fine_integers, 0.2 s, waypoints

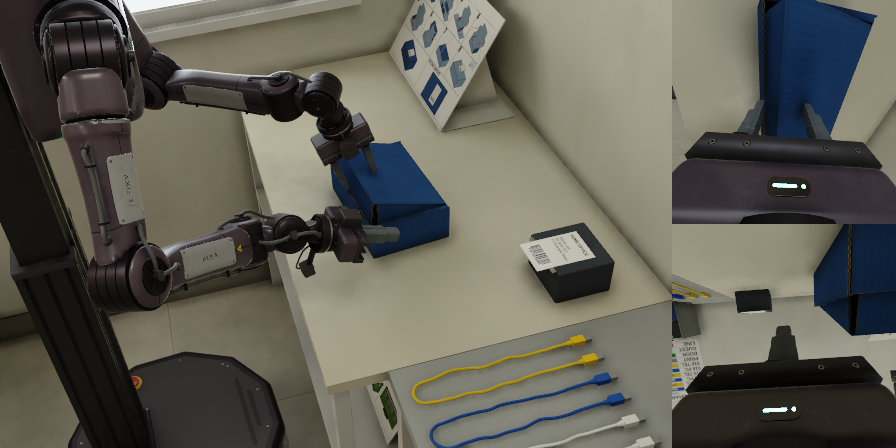R 502 -208 124, 94 1 -34, -1 100 0, 0. L 508 -3 122, 28 0 -96, 96 1 28, 54. Base. Camera 127 -1262 1099, 19 74 -64, 95 -31 -8
50188,-20765,12439,-93,19219,28,0,50823,-283,12229,20623,20796,2992,5435,0,0,0

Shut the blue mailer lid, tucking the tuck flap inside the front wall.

50209,-20742,12431,-101,19223,21,0,50165,-251,10772,21336,21524,1605,5407,-3,1,1
